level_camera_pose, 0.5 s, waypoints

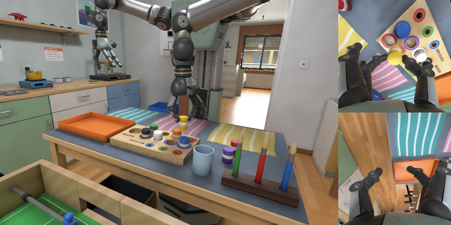R -355 48 1001, 0 100 -1, 88 -1 -47, 56, tips 0 -38 145, 23 99 132, 0 36 147, -23 99 132. L 58 202 619, 5 100 1, -95 5 -32, 28, tips 0 24 144, 23 -78 145, 0 -22 146, -23 -78 145. Base. Camera 318, 1 29 96, 100 -2 0
R411512500500600499588499453056t500500500i500500500m500500500r500500500 L514551405505600501405505468028t500500500i500500500m500500500r500500500 B500500500

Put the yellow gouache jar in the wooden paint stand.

Rt500499500i500504496r500504496 L498554415504600501405504468013t500487496m500519493
